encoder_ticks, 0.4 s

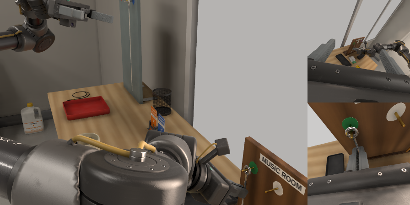R joints 93 59 -113 116 -28 -54 -52, 630 -376 128, 84 -10 -53, -12 -99 0, 4. L joints 79 38 -33 137 -61 -16 -46, 473 59 459, 49 -87 -12, -84 -50 22, 110. Torso joints 692. Camera 202 -789 586, 43 81 -40, 88 -47 -1
3104,2720,764,3365,1724,1432,1451,4,2951,2485,1668,3603,1350,1865,1521,110,692

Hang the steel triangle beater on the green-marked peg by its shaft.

3098,2716,764,3353,1737,1438,1441,0,2950,2485,1669,3603,1351,1866,1520,110,692
